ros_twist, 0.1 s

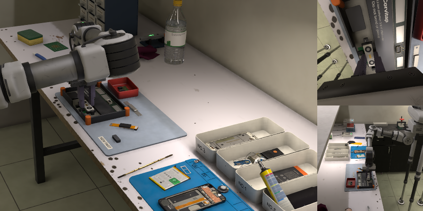R 626 317 830, 0 0 -100, 100 9 0, 21. Camera 205 -1070 1596, 38 80 -47, 91 -41 5

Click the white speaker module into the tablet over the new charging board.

twist: {linear: {x: -0.001, y: -0.001, z: 0.035}, angular: {x: 0.00, y: 0.00, z: 0.00}}
gripper: {position: 0.000}
